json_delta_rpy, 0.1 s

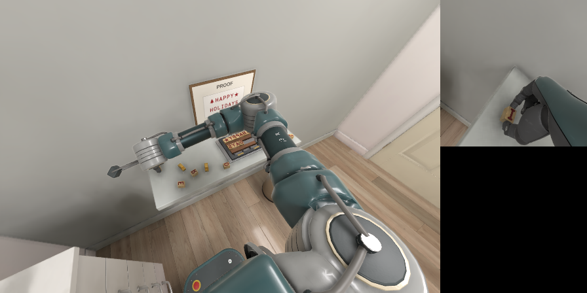R 526 26 873, 1 -1 -100, 100 7 1, 12, tips 15 28 124, 15 67 125, 6 43 74, -10 40 66, -22 39 59. Camera 121 -40 1383, 56 -31 -77, -49 -87 0

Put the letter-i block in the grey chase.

{"arm": {"position": {"x": 0.3, "y": 0.7, "z": 4.4}, "grip": 0.10, "thumb": {"thumb_x": 0.2, "thumb_y": -1.6, "thumb_z": 0.1}, "index": {"index_x": 0.0, "index_y": 1.4, "index_z": 0.2}}}
